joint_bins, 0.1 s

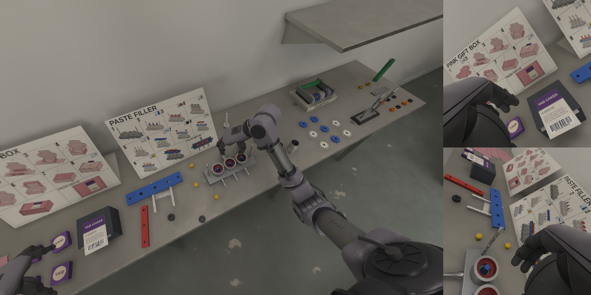R joints 18 22 115 50 -100 -28, 494 -274 168, -2 0 -100, 63 77 -1, 53, tips 15 13 124, 24 81 125, 5 81 125, -11 40 66, -27 38 60. L joints 2 39 134 31 -92 26, 443 358 216, 0 0 -100, -100 0 0, 96, tips 15 12 123, 26 -105 124, 5 -106 125, -16 -106 122, -40 -102 103. Torso joints 527. Base. Head -34 58. Camera 217 -39 776, 44 -30 -85, -56 -83 0

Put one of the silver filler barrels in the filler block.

131 133 115 125 139 130 141 128 128 128 128 128 128 128 128 128 128 128 128 128 128 128 128 129 128 128 128 128 255 128 128 128 128 128 128 128 128 128 128 128 128 128 128 128 128 128 128 128 128 128
